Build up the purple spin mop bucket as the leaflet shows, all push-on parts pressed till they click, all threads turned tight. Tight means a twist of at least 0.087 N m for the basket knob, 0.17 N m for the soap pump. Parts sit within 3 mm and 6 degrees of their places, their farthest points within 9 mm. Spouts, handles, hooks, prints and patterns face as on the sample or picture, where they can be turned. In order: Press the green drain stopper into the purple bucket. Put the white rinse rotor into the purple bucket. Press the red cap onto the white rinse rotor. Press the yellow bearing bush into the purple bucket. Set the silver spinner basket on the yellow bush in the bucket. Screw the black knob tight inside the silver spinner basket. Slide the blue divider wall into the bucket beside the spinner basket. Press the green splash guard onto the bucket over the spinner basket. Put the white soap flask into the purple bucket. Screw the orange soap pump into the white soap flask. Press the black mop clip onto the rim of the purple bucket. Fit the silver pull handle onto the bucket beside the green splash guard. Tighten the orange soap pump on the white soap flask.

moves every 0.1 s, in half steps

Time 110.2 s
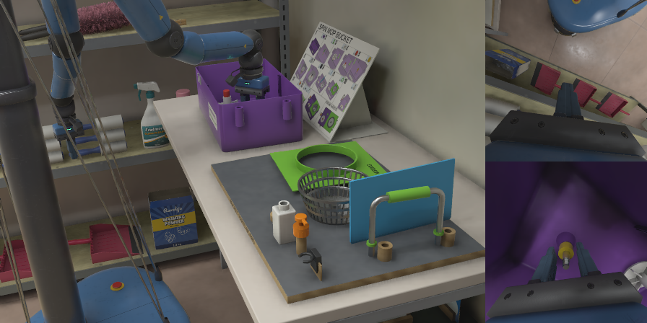C525 R503661660500600500415500553039e449584604 L340711712500600500413500450000e369595663

R501450496
R501436492501500496500
R504422476503500491500
R507416458502500488500
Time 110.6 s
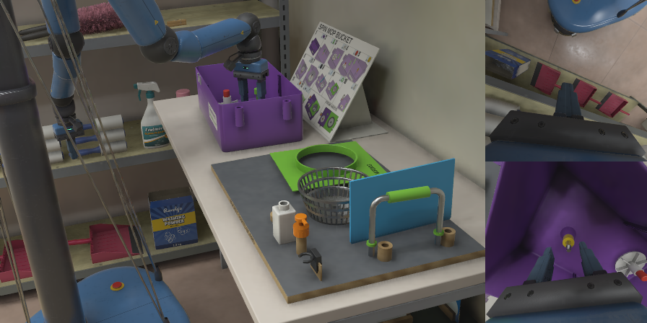C525 R503647658504600502415502553049e445587599 L340711712500600500413500450000e369595663

R508424437502500488500
R509436420504502489500
R509448410505502487500
R508456407505500487500
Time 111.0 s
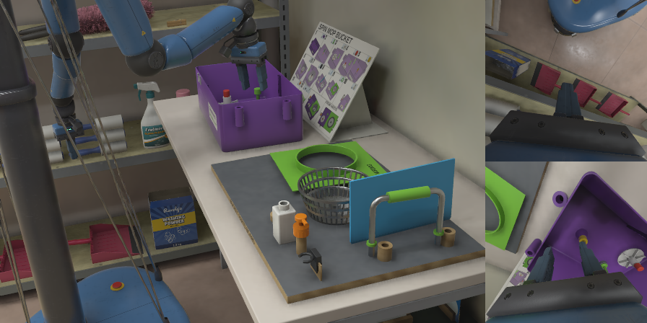C525 R505632642514599505416509554049e438592588 L340711712500600500413500450000e369595663

R507462403502500488500
R505466402502502488500
R506470400502502488500
R509474399501500490500
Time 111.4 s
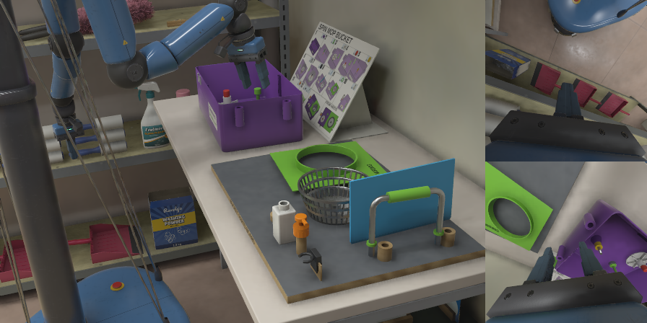C525 R506624620523597508417515554049e428595577 L340711712500600500413500450000e369595663

R509480403501500492500
R508486412500502494500
R509494433499502496500
R507498458
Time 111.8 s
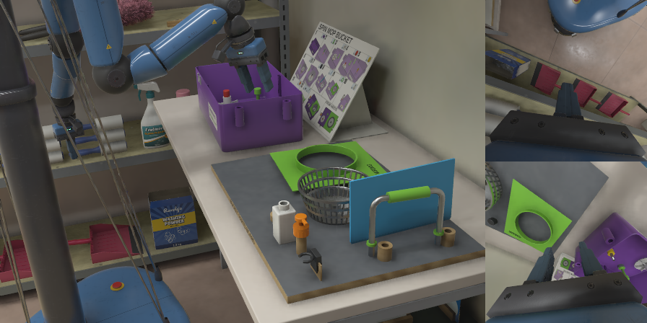C525 R508620601527596509419518555049e422595572 L340711712500600500413500450000e369595663

R502500482
hold
R500500500
hold
B500499500
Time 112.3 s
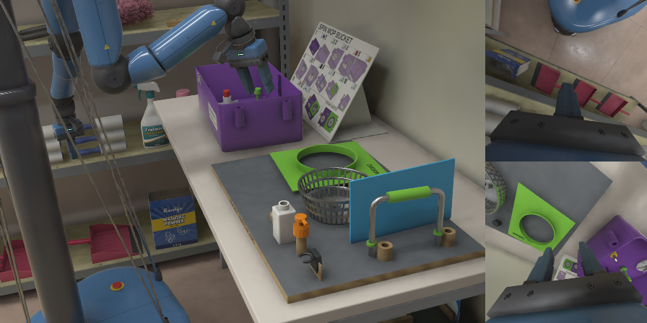C525 R508620599528596509419519555049e422595572 L340711712500600500413500450000e369595663

B504492503
B511480508
B518466513
B523456516
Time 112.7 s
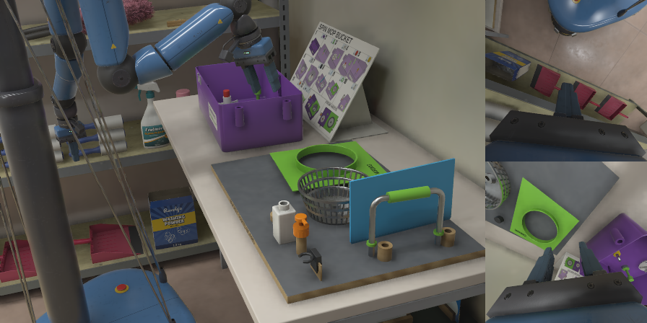C525 R514619598528596509418520553049e430595568 L344711707501600500414500448000e375595658

R514508492502500501500 B526452518
B525454518
B521461515
B515473511
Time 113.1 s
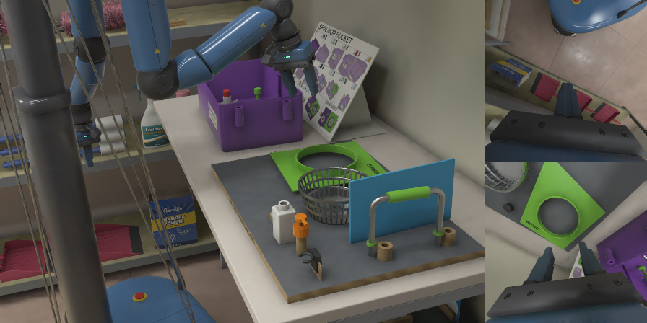C525 R538621591527596511415518549049e451595558 L361710691499600501417500444000e392595646

B507487506
hold
hold
hold
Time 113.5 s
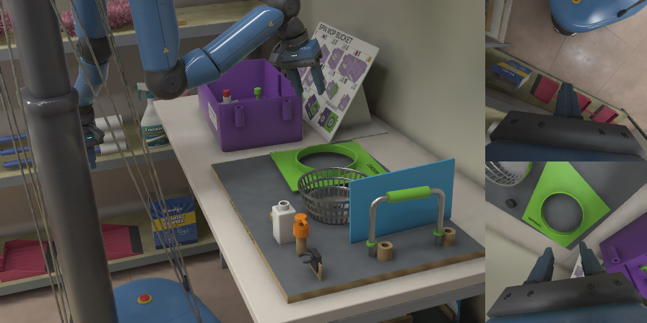C525 R539620592527596511414519548049e455595557 L362711690500600500418500443000e395595644

hold
hold
hold
hold
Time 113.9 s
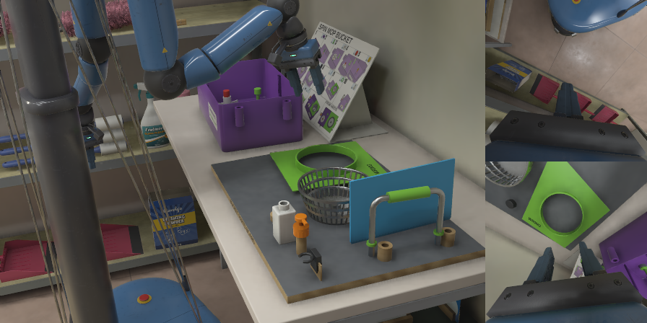C525 R539621591527596511414519548049e455595557 L362710690500600500418500443000e394595644

hold
hold
R498498499
R501504487
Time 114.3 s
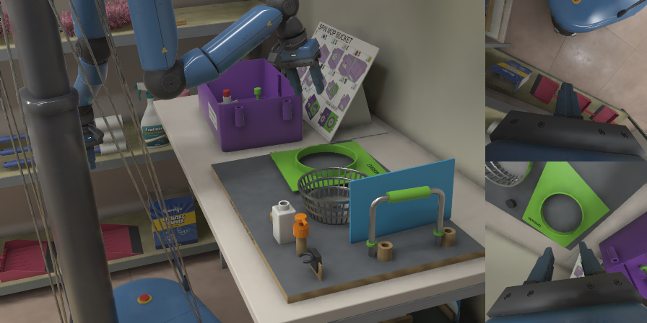C525 R539620591527596511414519548049e455595557 L362711690500600500418500443000e395595644

R504512471499500502500
R508520449498500505500
R509526427496500509500
R509532414496502509500
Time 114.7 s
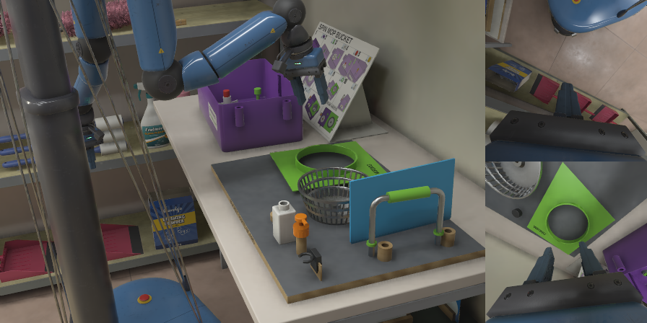C525 R541625580524597510414516548049e454595556 L362711690500600500418500443000e395595644

R510534410496502509500
R511536408496500509500
R511536408494500508500
R509536407494502508500
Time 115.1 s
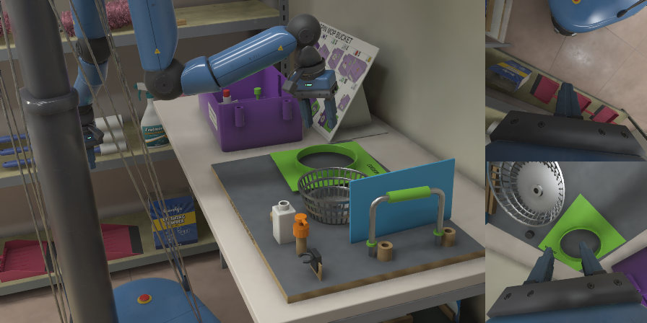C525 R543633560517598507413511548049e456595556 L362711690500600500418500443000e395595644

R510534406493502510500
R510532406493500510500
R510534410492500512500
R510544421494502513500
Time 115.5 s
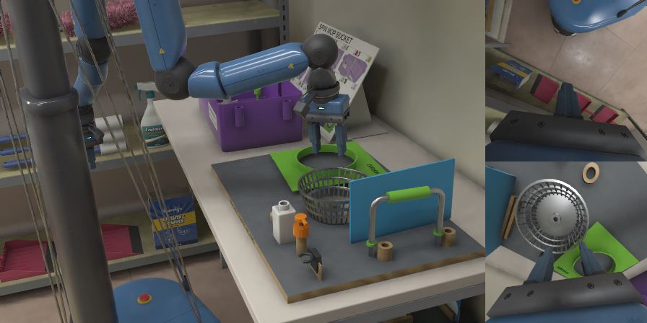C525 R545640540508600503412506548049e462595554 L362711690500600500418500443000e395595644

R508552435494502513500
R504544462495500511500
R500530485497500507500
R500514496
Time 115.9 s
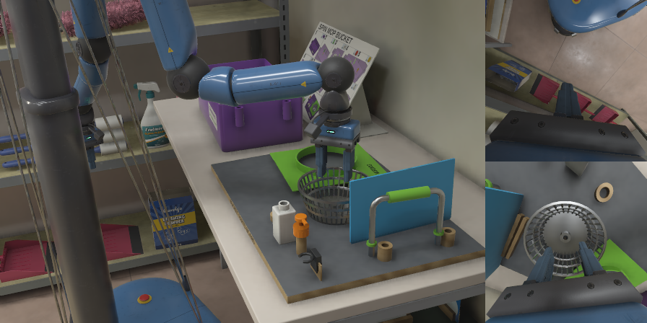C525 R546650530500600500412500548049e468594551 L362711690500600500418500443000e395595644

hold
R499500502
hold
hold
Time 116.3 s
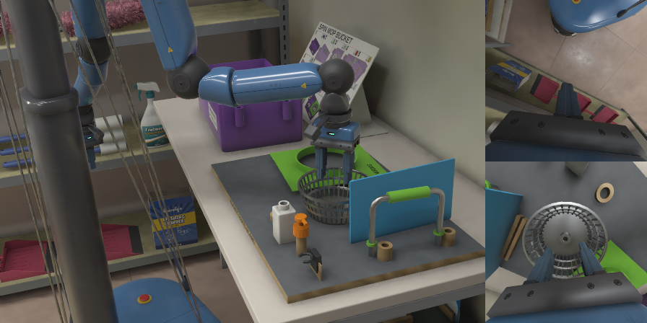C525 R546651530500600500413500548049e469594551 L362711690500600500418500443000e395595644

hold
hold
R500506500
R500514500
R500526500
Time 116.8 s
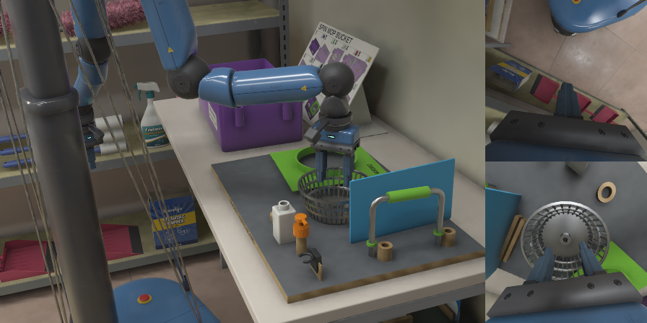C525 R546653530500600500413500548049e469594551 L362711690500600500418500443000e395595644

R500536500
R500544500
R500546500
R500544500
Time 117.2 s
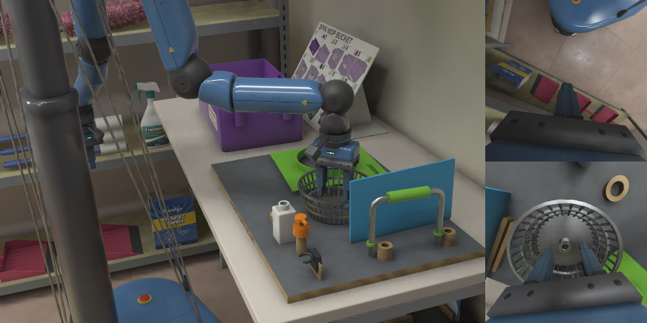C525 R546663530500600500413500548049e469594551 L362711690500600500418500443000e395595644

R501540498500500500486
R501530498
R500518500
hold
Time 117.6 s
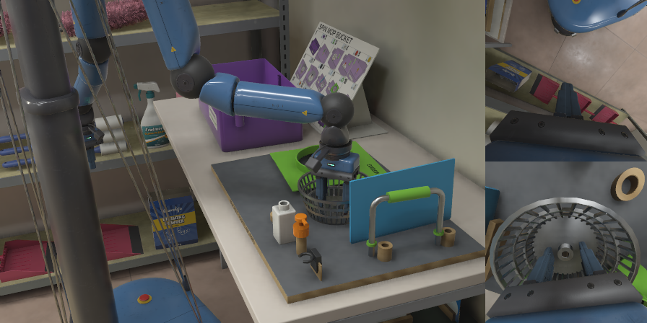C525 R546669530500600500413500548044e470593551 L362711690500600500418500443000e395595644

hold
R500500500500500500463
R500500500
hold
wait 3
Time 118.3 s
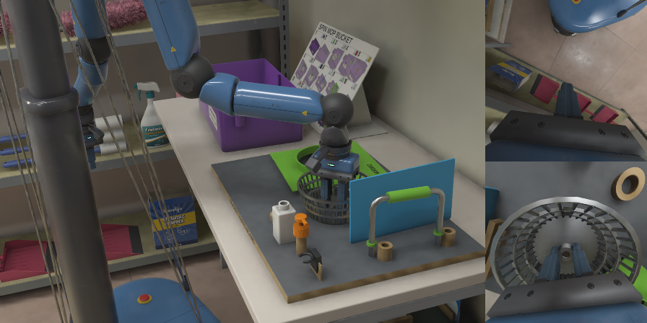C525 R546669530500600500413500548027e470593551 L362711690500600500418500443000e395595644

R500492500
R499482502
R494462517
R487446538
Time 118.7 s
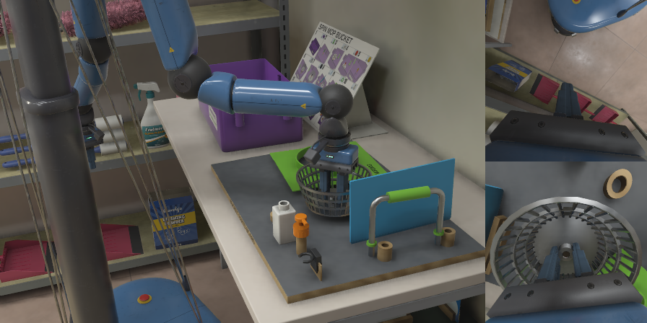C525 R545663533500600500413500549027e469594552 L362711690500600500418500443000e395595644

R477448564
R471454588
R467462597
R466466599
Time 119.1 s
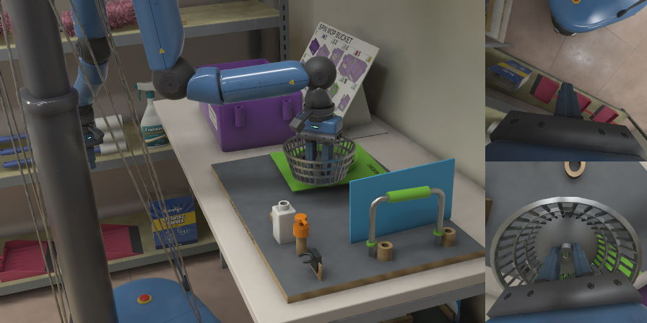C525 R539653552500600499413500549027e460595555 L362711690500600500418500443000e395595644

R468466600501502503500
R468462600
R468460598502502501500
R468462598
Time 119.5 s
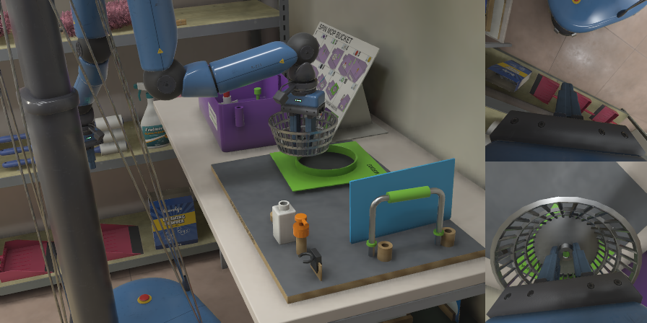C525 R531645574500600499413500550027e454595556 L362711690500600500418500443000e395595644

R468460600
R469460600503502499500
R471462601
R471464601503500499500
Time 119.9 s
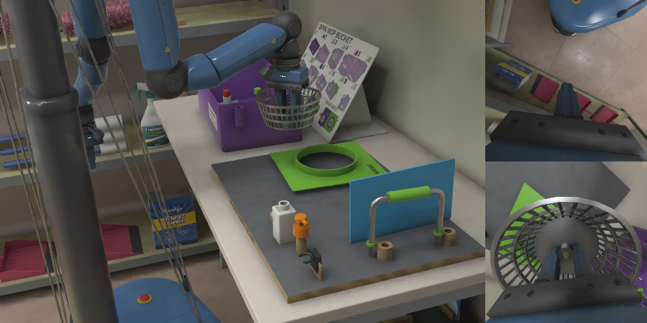C525 R525636596501600500414501551027e455595558 L362711690500600500418500443000e395595644

R470468603
R470472605503502499500
R468476604
R467480606
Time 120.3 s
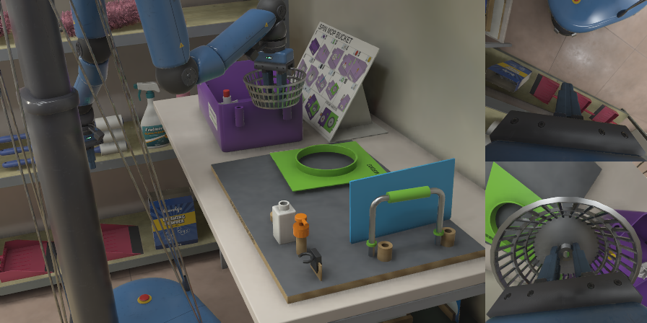C525 R517631618502600501414501551027e460595564 L362711690500600500418500443000e395595644

R469486607
R467490606502502501500
R466494608
R464498607
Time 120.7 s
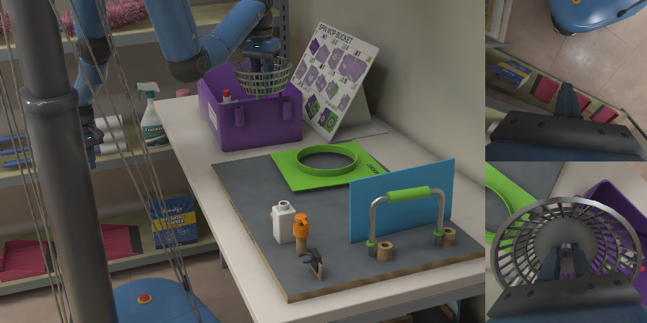C525 R510629642501600501415501552027e466592575 L362711690500600500418500443000e395595644

R464504602501502503500
R468506593499502502500
R477510569
R486512544
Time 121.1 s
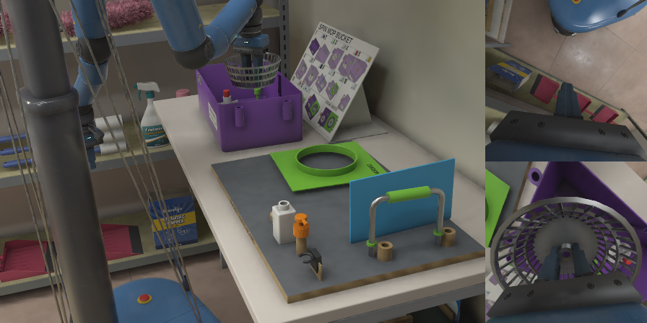C525 R504631659501600500415501553027e468588588 L362711690500600500418500443000e395595644

R495506520
R498500504
hold
hold
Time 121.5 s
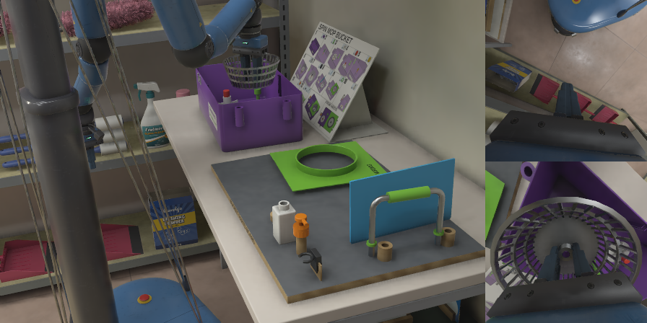C525 R503632660501600501415500553027e468587590 L362711690500600500418500443000e395595644

hold
hold
R500500500499500502500
R500504500
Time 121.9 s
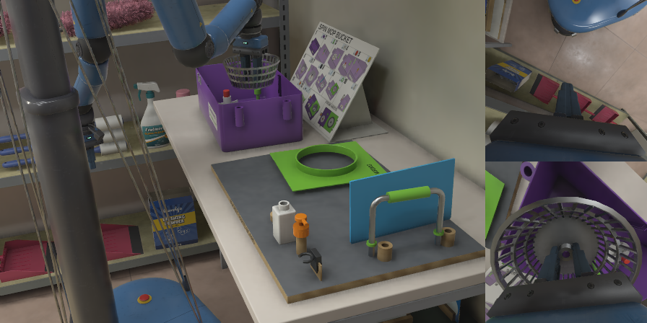C525 R503632661500600500415500553027e468587590 L362711690500600500418500443000e395595644

R500514500500500500500
R500532500
R498552499
R500564500
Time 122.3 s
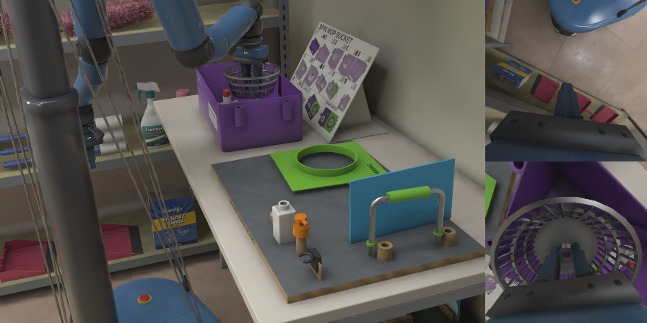C525 R503641661500600500415500553027e468587589 L362711690500600500418500443000e395595644

R501570498
R501560498
R498542499
R500524500
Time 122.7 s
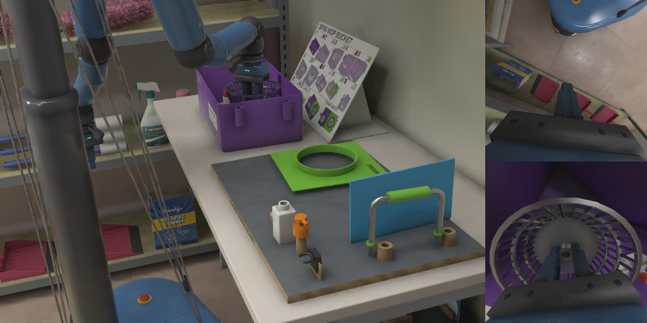C525 R503653661500600500415500553027e468588589 L362711690500600500418500443000e395595644

R500512500
R501510498
hold
hold
R501514498
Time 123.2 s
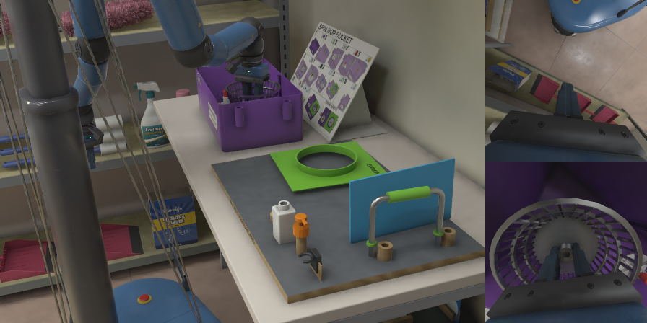C525 R503653661500600500415500553027e468587589 L362711690500600500418500443000e395595644

R501518498
R501522498
R501526498
hold
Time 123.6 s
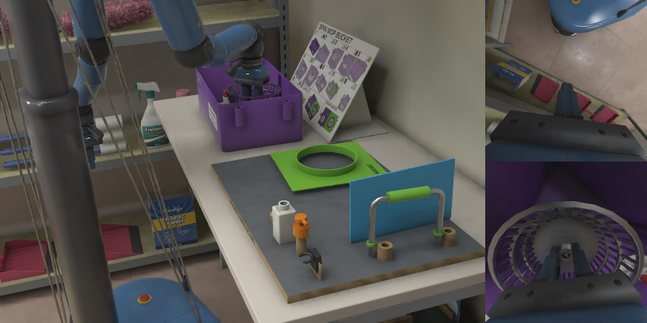C525 R503656661500600501415500553027e468587589 L362711690500600500418500443000e394595644

hold
hold
hold
R504502502
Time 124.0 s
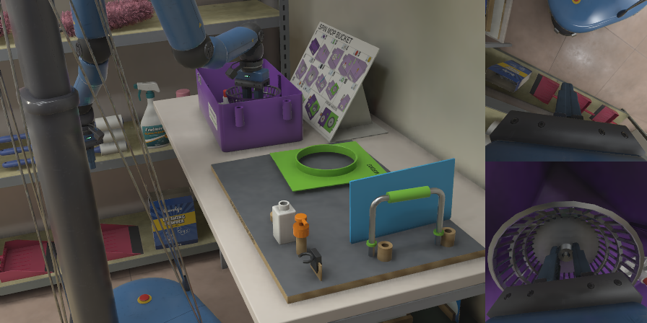C525 R503656661500600500415500553027e468588589 L362711690500600500418500443000e395595644

R504510502
R504508502
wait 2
R504502500500500500513
hold
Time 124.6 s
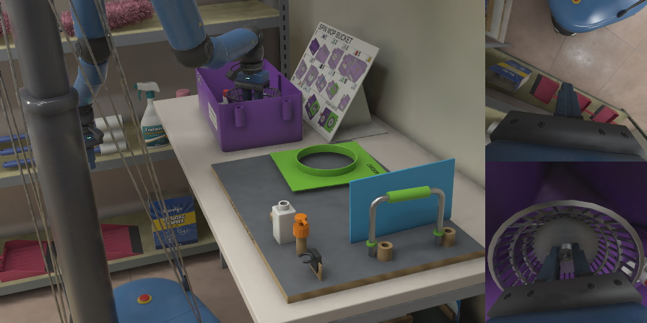C525 R503658661499600500415499553027e468587589 L362711690500600500418500443000e395595644

hold
hold
hold
hold
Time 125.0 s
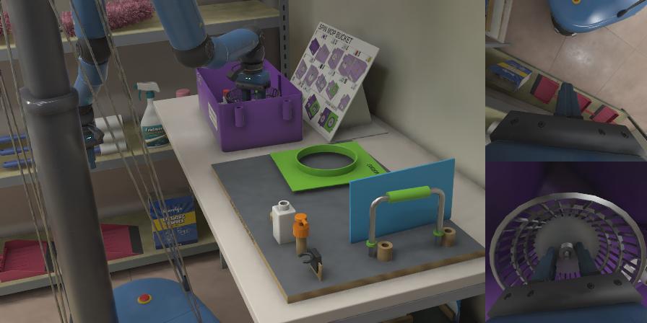C525 R504658661500600500415500553040e469587589 L362711690500600500418500443000e395595644

hold
hold
hold
hold
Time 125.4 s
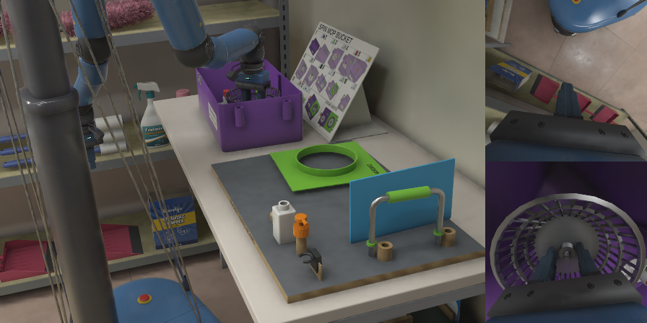C525 R503658661500600500415500553040e469587590 L362711690500600500418500443000e395595644

R500484500
R500468500
R500454500
R500446500
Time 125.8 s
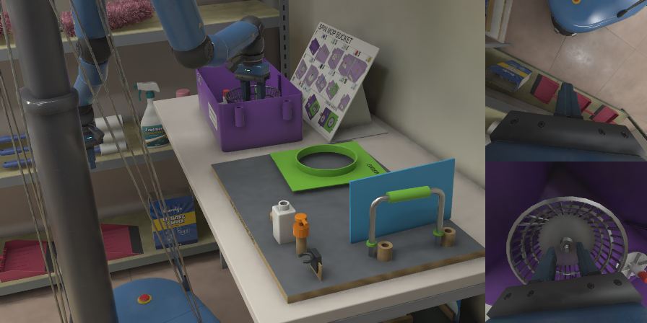C525 R504650661500600500415500553040e468588589 L362711690500600500418500443000e395595644

R500438500
R502434496498500499512
R513442482
R526454461500498500500
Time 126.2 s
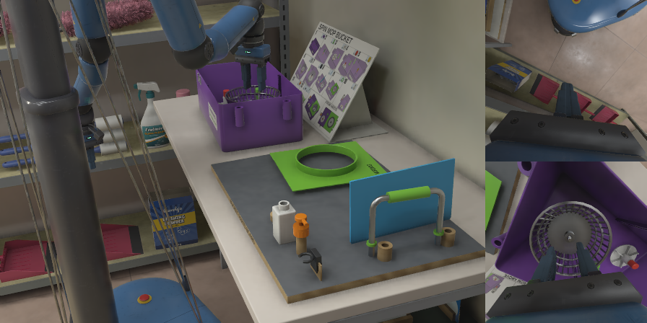C525 R505637658500600500415500553042e468588588 L362711690500600500418500443000e395595644

R541466435500490500500
R553476417500482500500
R559486410500478500500
R559494410500476500500
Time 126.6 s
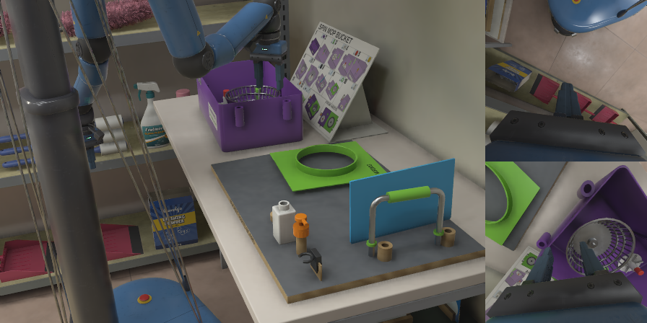C525 R517632640500600501408500540052e469591579 L362711690500600500418500443000e395595644

R559500410498474499500
R560506411498474499500
R560512411498474499500
R560516413499474497500
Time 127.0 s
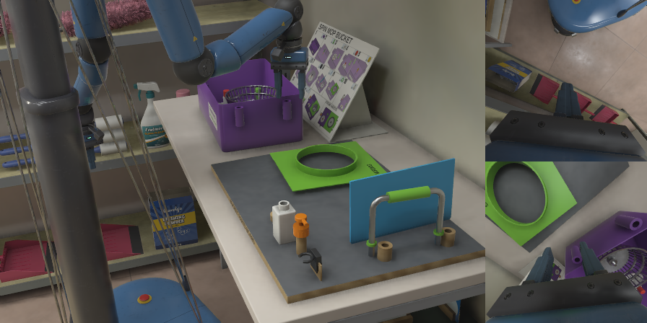C525 R530634620500600501402500521052e470592571 L362711690500600500418500443000e395595644

R558522412501476498500
R560528413501476498500
R561534416499474497500
R561536420499474497500
